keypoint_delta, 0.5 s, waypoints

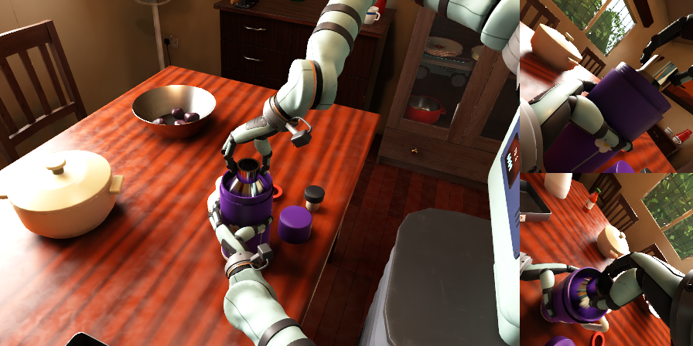R -6 440 561, 0 100 0, -98 0 20, 42, tips 12 11 104, 18 64 106, 4 65 106. L -7 546 556, 42 -3 91, 91 0 -42, 81, tips 13 13 102, 18 -97 98, 4 -98 100. Base. Camera 674, 2 63 78, 100 -4 0

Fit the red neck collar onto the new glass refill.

R508459523521499492478500507t500490500i500512500m500512500 L500501500499499500499500500t498465503i499517505m500517502 B500500500
